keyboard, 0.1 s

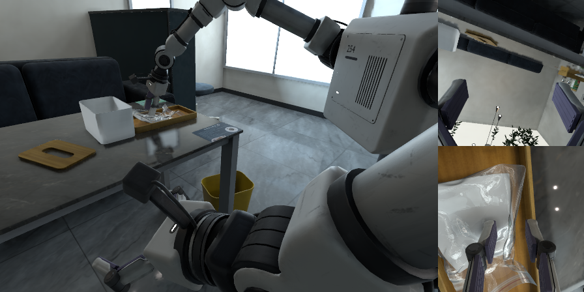R -270 297 900, -37 92 12, -58 -33 75, 35. L -109 245 230, -77 39 51, -43 27 -86, 96. Camera 1096, 2 45 89, 100 -4 0

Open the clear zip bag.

R> f2 x3
